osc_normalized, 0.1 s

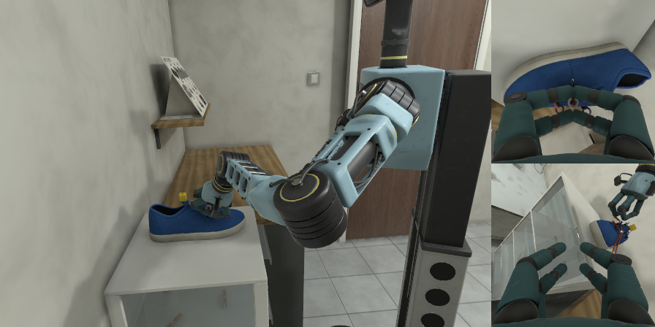R 356 -15 9, 36 88 -31, 63 2 78, 19, tips 19 -18 131, 19 18 131, -19 18 131, -19 -18 131. L 518 193 86, 54 -28 -79, 81 42 40, 0, tips 19 6 108, 19 -6 109, -19 -6 108, -19 5 108. Base. Camera 112 880 500, 36 -88 -33, -93 -36 -5

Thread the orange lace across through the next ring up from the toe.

[0.000, 0.000, 0.000, 0.000, 0.000, 0.000, 0.66, 0.000, 0.000, 0.000, 0.000, 0.000, 0.000, 0.000, 0.000, 0.000, 0.000, 0.000, 0.000, -0.011, 0.014, 0.005, 0.000, 0.000, 0.000, 1.00, 0.000, 0.000, 0.000, 0.000, 0.000, 0.000, 0.000, 0.000, 0.000, 0.000, 0.000, 0.000, 0.000, 0.000, 0.000]
